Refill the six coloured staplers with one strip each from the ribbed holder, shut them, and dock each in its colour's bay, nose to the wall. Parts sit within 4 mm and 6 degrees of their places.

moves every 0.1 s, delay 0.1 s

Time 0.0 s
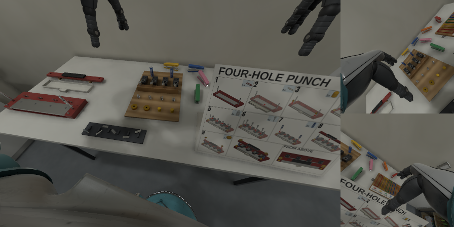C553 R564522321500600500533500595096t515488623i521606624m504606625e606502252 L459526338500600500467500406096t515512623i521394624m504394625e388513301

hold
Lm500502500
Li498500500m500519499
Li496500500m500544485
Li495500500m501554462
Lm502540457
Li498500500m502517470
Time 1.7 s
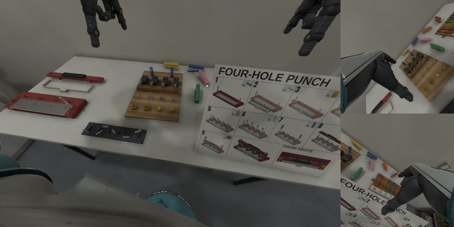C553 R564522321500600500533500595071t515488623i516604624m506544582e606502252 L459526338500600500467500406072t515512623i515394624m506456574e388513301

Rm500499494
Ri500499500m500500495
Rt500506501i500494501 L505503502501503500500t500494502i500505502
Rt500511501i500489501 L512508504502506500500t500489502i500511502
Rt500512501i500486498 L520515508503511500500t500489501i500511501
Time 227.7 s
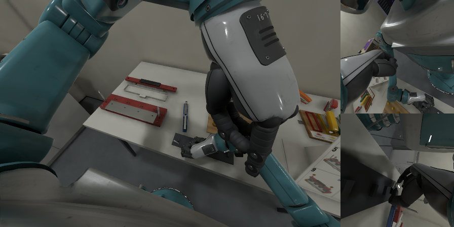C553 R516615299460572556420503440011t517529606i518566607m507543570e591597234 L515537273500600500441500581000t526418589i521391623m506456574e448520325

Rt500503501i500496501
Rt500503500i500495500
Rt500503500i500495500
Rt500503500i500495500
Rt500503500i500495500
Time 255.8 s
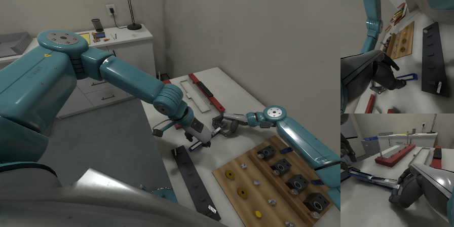C553 R553620316442571460443500582008t518530607i518562608m507544566e605577247 L523603295512599509414506551021t515478624i516428625m506457574e433534326

Rt500506497i502491496m500501498 L495501496503519500500
Rt500507496i502490495m500501498 L496501496503519501500
Rm500501499 L496503497503518501500
L498511497502515501500
L500519499502512501500
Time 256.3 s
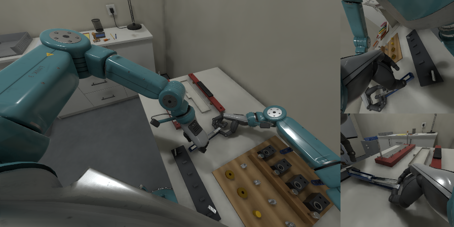C553 R553621316442571460443500582009t519530607i519562608m507545563e605577247 L520604293514599510436502577021t515478624i516428625m506457574e435537326

L501523501
L502521502501502500500
L502513502
hold
L500501500
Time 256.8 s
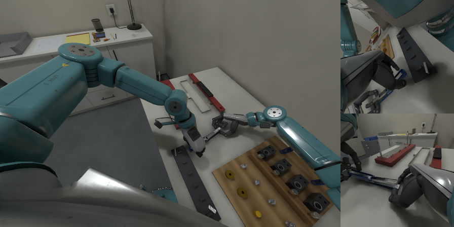C553 R553621316442571460443500582009t519530607i519562608m507545563e605577247 L521613294514598510443500582021t515478624i516428625m506457574e437543326

hold
Lt500498500i500501500
Lt500495500i500503500
hold
Lt500496500i500503500
Lt500496500i500503500
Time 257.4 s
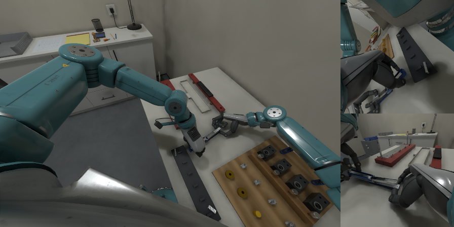C553 R553621316442571460443500582009t519530607i519562608m507545563e605577247 L521613293514598510443500582015t515474624i516431625m506457574e437543326

Li500503500
Lt500497500i500503500
Lt500496500i500503500
Li499504500
Lt499497500
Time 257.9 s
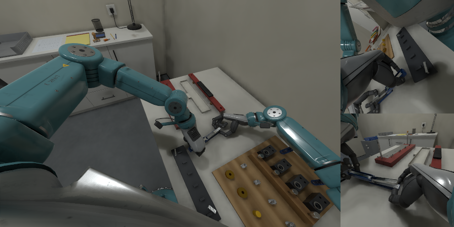C553 R553621316442571460443500582009t519530607i519562608m507545563e605577247 L521613293514598510443500582008t516468624i516435625m506457574e437543326

Lt500496500i500504500
Lt500501500i501504500
Lt500500499i500501500
Lt500493498i500506498m500500499
Lt501485496i501512496m500500497
Lt502481494i503516494
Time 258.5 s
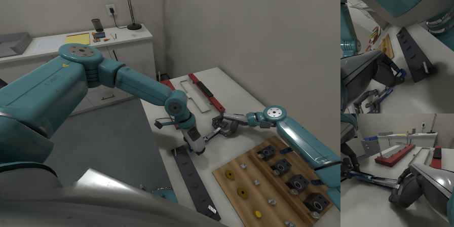C553 R553621316442571460443500582009t519530607i519562608m507545563e605577247 L521613293514598510442500582004t515466624i515439625m506456573e437543326

L500499500499500501500m500500497
L501498501498500503500i503517494m500500497
L501496501496500506500m500500497e510497500
L502494501493500510500m500500497e514496500
L503493502492501512500e517498500
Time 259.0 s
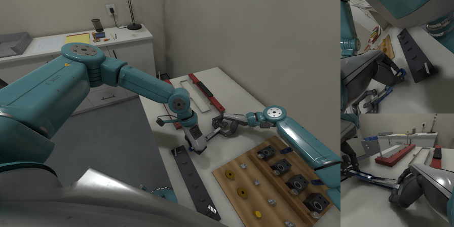C553 R553621316442571460443500582009t519530607i519562608m507545563e605577247 L521612294505600504442500582003t515466624i516439625m506456569e441542326

L503492502492501512500m500500497
L504492503492500512500
L505490503492500511500m500500497
L506487504493500510500
L508484506497500505500m500499498
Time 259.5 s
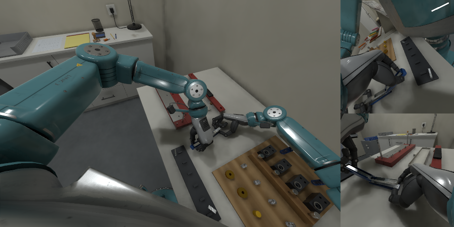C553 R553620316442571460443500582009t519530607i519562608m507545563e605577247 L523606295484598489443500582003t516466624i516439625m506456565e451542325

L511481508500501500500
L513481510502501496500
L515483512503501495500e506488499
L517486513504500495500
L519489513504500495500
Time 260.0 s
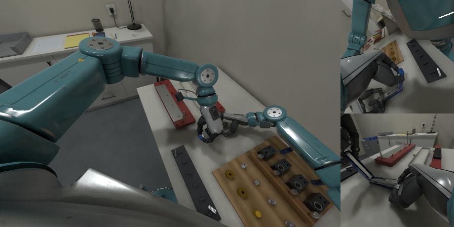C553 R553621316442571460443500582009t519530607i518562608m507545563e605577247 L530597300489599492444500583003t516466624i516440625m506455564e455537325

L520494513504500494500
L520498514504500494500
L520502514503500495500
L520505514503500496500
L519509513503500497500
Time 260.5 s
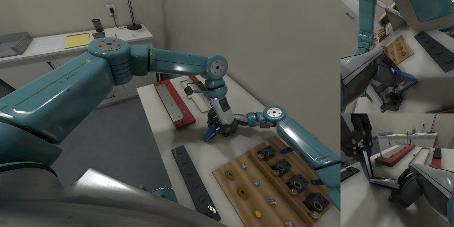C553 R553621316442571460443500582009t519530607i518562608m507545563e605577247 L541596308498600498444500583003t516466624i516439625m506455564e462539323

L518513512
L517516511
L515519510
L512520508
L509519506
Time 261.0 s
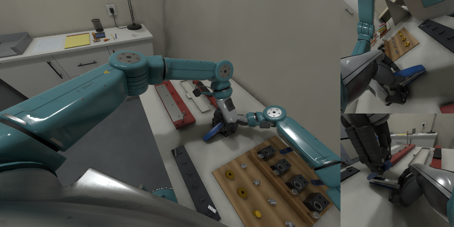C553 R553621316442571460443500582009t519530607i518562608m507545563e605577247 L550605313499600499444500583004t516466624i516439625m506455564e473545318

L506516504
L504513502
L502508501
L501504501
hold
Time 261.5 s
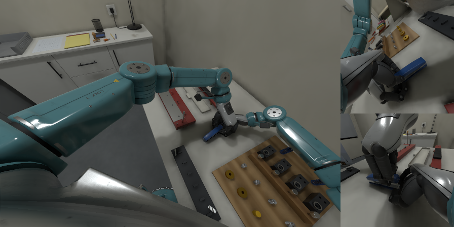C553 R553621316442571460443500582009t519530607i518562608m507545563e605577247 L552610315500600500444500583004t516466624i516439625m506455564e476549316

hold
Rt498507496
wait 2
R500501500t499504498i500495498
R500500500t501500500i500499500
R500499500t500499500i500501500
R500499500t500498500i500502500
R500498500t500497501i500502500
R501497501t500496501i500503500 L500499500
